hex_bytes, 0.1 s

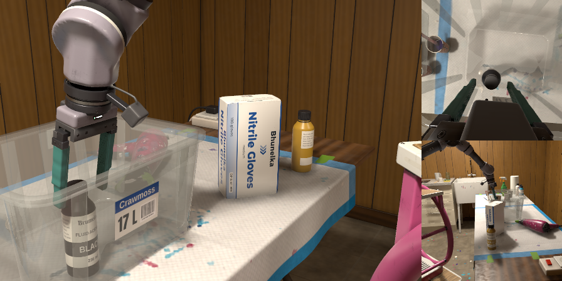R -194 296 689, -17 98 11, 56 0 83, 72. Camera 442, 0 30 95, 100 0 0

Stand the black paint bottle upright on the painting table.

8088068C28008008001A8
